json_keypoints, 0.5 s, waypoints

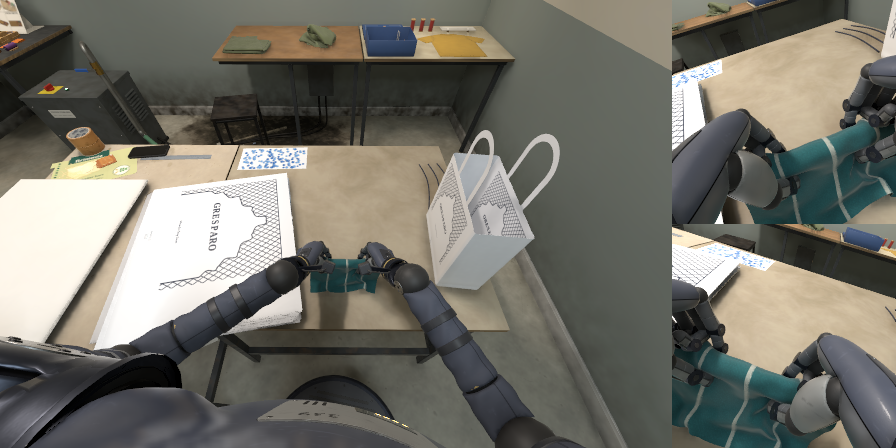R 487 14 71, 2 43 -90, 98 17 10, 7, tips 16 29 124, 16 59 125, 7 44 67, -10 41 60, -21 40 55. L 472 103 71, 16 -40 -90, -98 -17 -9, 6, tips 15 -31 124, 16 -59 126, 6 -43 70, -10 -41 62, -22 -39 56. Base. Camera 122 14 742, 59 12 -80, 19 -98 0
{"right": {"points": [485.1, -37.1, 179.3, 474.0, 12.1, 69.5, 500.4, 16.7, 72.3], "thumb": [15.5, 29.3, 124.1], "index": [15.8, 58.6, 124.8], "middle": [6.8, 43.8, 66.7], "ring": [-10.0, 41.4, 59.8], "little": [-21.2, 40.4, 54.6]}, "left": {"points": [453.0, 151.1, 179.1, 459.0, 100.9, 69.6, 484.4, 105.2, 72.0], "thumb": [15.0, -30.5, 124.4], "index": [15.6, -59.5, 125.5], "middle": [6.4, -43.4, 69.7], "ring": [-9.7, -41.0, 62.4], "little": [-21.7, -39.4, 56.5]}, "base": [0.0, 0.0, 0.000]}

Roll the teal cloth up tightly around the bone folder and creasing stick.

{"right": {"points": [525.6, -29.6, 226.8, 535.3, 23.3, 119.0, 554.4, 26.7, 124.3], "thumb": [15.6, 32.3, 123.5], "index": [16.2, 55.4, 123.9], "middle": [6.7, 43.9, 66.7], "ring": [-10.6, 42.0, 58.8], "little": [-20.7, 40.4, 54.8]}, "left": {"points": [493.4, 157.7, 226.6, 518.2, 111.0, 118.3, 540.0, 114.8, 124.1], "thumb": [14.6, -32.1, 124.3], "index": [15.8, -56.8, 125.3], "middle": [6.4, -43.5, 71.5], "ring": [-9.7, -41.0, 63.3], "little": [-20.6, -39.5, 57.2]}}
